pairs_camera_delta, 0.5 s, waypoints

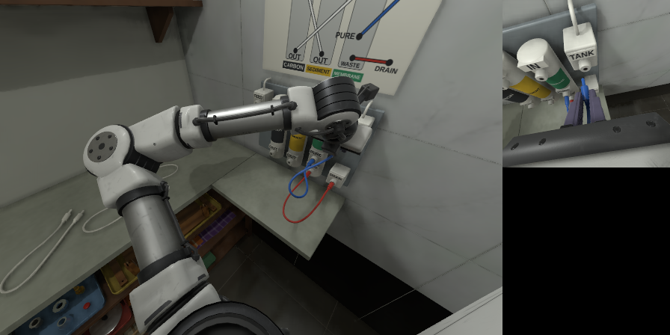R 233 -56 473, 47 18 86, 75 42 -50, 13. Base. Head -19 41. Camera 553, 0 -75 -66

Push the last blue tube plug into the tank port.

position x=+6 y=-5 z=-5 rotation rx=-0.9 ry=-0.6 rz=+0.6 grip=-13 | base forward=+0 left=+0 turn_left=+0.0 | head pan=-0.1 tilt=+0.1
